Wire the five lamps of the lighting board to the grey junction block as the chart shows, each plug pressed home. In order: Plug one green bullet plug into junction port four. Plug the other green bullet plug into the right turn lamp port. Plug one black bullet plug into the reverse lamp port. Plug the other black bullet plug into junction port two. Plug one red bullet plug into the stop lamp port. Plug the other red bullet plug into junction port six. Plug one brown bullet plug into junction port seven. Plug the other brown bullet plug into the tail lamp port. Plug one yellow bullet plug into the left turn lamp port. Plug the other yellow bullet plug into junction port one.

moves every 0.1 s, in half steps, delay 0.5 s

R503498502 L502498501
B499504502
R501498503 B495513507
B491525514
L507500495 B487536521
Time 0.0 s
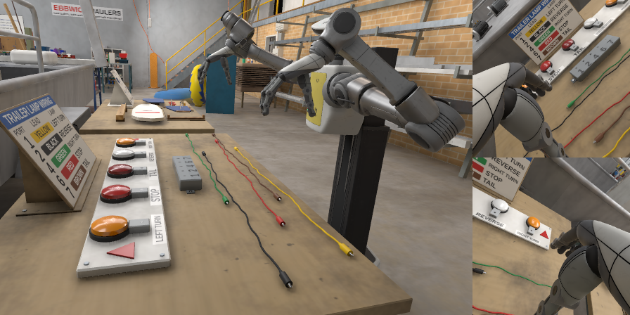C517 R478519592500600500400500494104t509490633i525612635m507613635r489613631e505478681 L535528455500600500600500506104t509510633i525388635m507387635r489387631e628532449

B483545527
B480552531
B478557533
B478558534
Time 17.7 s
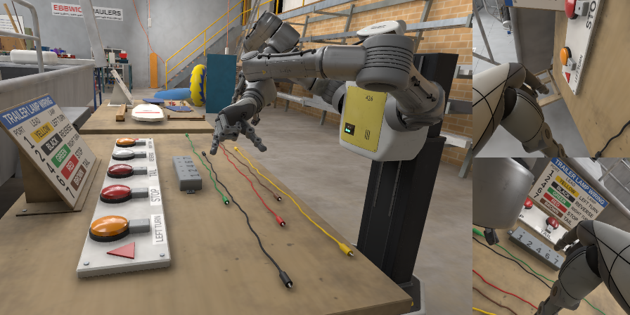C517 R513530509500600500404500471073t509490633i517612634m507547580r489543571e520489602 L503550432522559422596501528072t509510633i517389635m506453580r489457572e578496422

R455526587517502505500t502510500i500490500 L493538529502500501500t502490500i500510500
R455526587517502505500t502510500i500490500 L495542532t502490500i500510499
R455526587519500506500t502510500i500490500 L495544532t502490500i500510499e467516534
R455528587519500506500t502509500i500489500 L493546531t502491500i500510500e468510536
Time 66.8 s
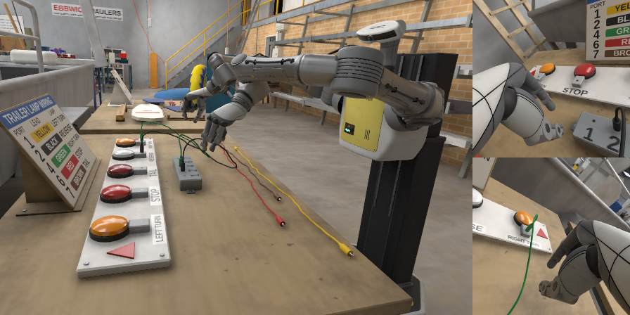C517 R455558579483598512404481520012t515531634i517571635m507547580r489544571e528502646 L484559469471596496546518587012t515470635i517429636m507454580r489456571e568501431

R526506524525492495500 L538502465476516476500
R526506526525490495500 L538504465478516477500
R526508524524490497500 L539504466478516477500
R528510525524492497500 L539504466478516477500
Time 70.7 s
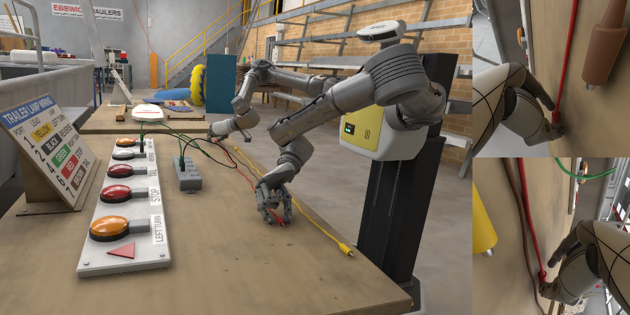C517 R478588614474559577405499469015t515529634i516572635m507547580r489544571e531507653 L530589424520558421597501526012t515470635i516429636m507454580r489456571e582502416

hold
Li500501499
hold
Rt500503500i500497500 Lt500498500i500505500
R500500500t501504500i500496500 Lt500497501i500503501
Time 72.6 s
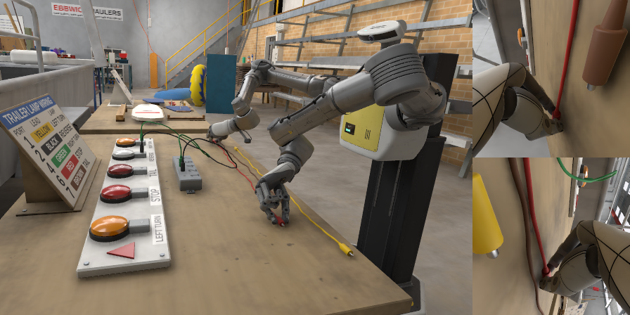C517 R477589614473558576406499467003t516536636i517562637m507547580r489544571e531508653 L530589424520558421597501526002t516464635i517439636m507453580r489456571e582502416

R502482501t502519493m500500497r500501497 L504482501t502480493m500500497r500499497
R502462501496502501500t501517495i503481493m500500497r500501497 L500458500505496504500t502480493m500500497r500499497
R504442499488502498500t501511497i502487496m500500497r500501497 L496436499512492510500t502485495i501515494m500500497r500499497
R507434490480504496500t501509497i502488496m500500497r500501497 L485432502518490516500t501490497i499510496m500500497
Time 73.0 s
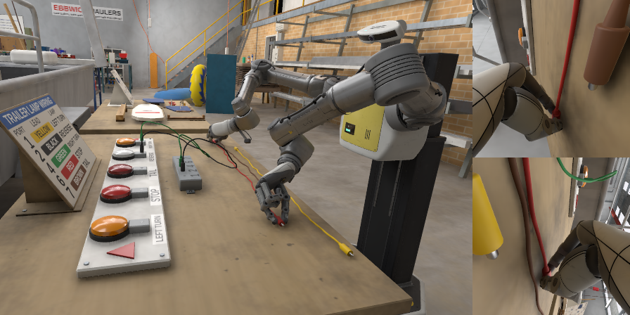C517 R477589614473558576406499467001t516537634i517562636m507547576r489544568e531508653 L530589424520558421597502526001t516463635i518439636m507453576r489456567e582502416

R511434476472506496500t501511497m500500497r500501497 L465440504523488520500m500499498r500499498
R514442467468506495500t501513496i502486495m500500497r500501498 L453452505525486522500m500499498r500498499
R516452461468506495500t502516495i503485494m500501498 L446462505527486523500i502511497m500499499
R516460459468506495500t502518495i503483494 L448468505527486523500t502488497m500499499
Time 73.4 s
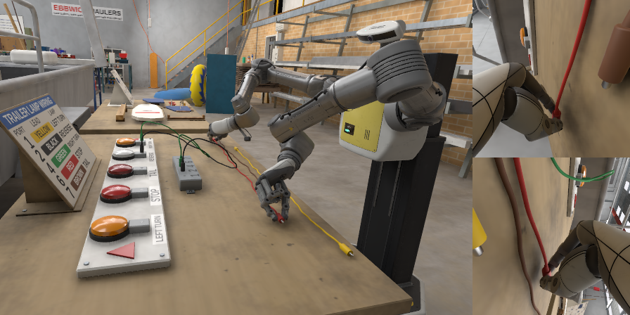C517 R477584614473560575405498468001t516537634i517561636m507548572r489545564e535504656 L529584424520561423596503528001t516463635i519439636m507453571r489455563e586497414

R516464459468506495500t502520494i503481493 L451472504525486522500i502512496
R518468461468506495500t502521493i503479492 L453476503525486522500t502487496i502514495
R518474461466506494500t502520493 L455478505526488524500t502489497i502512496
R518476460466506494500t502520493 L455480505526488524500t502486496i502513495
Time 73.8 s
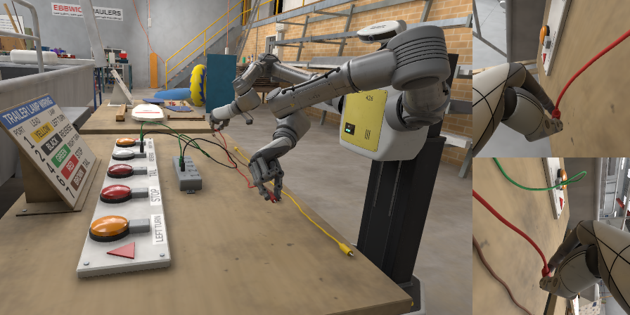C517 R480572608478576562404495472002t516536635i517561636m507548569r489546560e540498661 L521572425517576437592511538002t516463635i517438636m507452568r489454560e590493413

R518480461468506495500t502520493 L457480504525486522500t502484495i502515494
R518484461468506495500t502520493e507496506 L457480504525486522500t503482494i503517493
R518486461466506494500t502520493e507496504 L457480504526486524500t503481494i504519493
R518488460466506496500t502520493 L459480504526486524500t503479493i504520492
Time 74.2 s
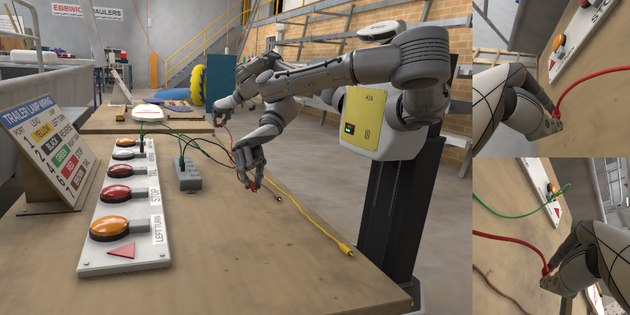C517 R484565598484589543403493477002t516537635i517561636m507549568r489546560e543496663 L510567427510589455585516550002t516463635i517439636m507451568r489453560e591494412

R518490460468506497500t502520493 L459480504524486524500t503479493
R518492460468504495500t502520493 L457480504525488522500t503479493i500521491
R518496460466504494500t502517494i504482493 L457482504527488523500t503480493
R520500460466506494500t502515495i503483494 L457484504524486524500
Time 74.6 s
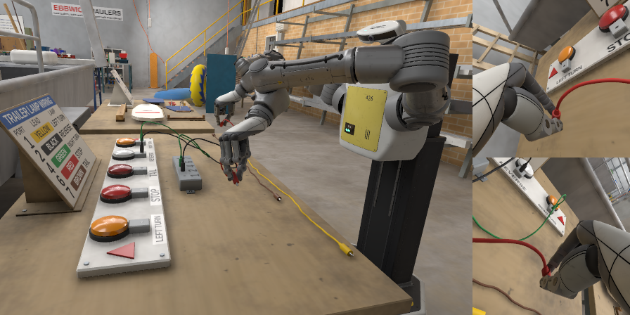C517 R487562589489597521402492484002t516537635i517561636m507549568r489546560e545495664 L499563429498596473576519562002t516463635i518439636m507451568r489453560e590496412

R521500458468506495500t502517494i502481493 L455486505524486524500
R519504456468506495500t502520493i501480492 L452490507527486523500
R520504454466506494500t502518494i503482493 L450496508527486523500
R523506452466504496500t502516495i503484494 L446502507524486524500
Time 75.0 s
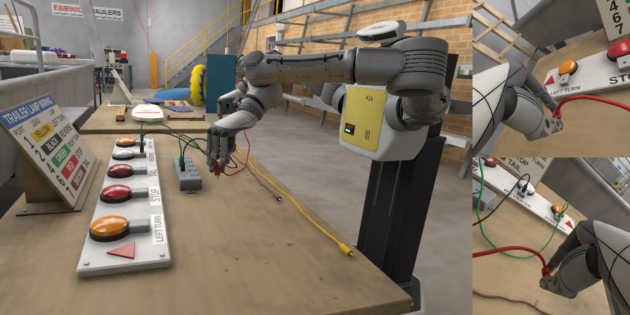C517 R491560579493600497401492490002t516537635i517561636m507549568r489546560e546496666 L489560431484598491566517573001t516463635i521439636m507451568r489453560e589499411

R523506451468504497500t502518494i503482493 L443510508524486524500
R524506447468506495500t502516495i503484494 L443518510524486524500t505479493i501520492
R525506443468506495500t502514496i503486495e475516478 L441530509524486524500
R524506449474504496500t501510497i501489496 L446534507518490518500t505479493
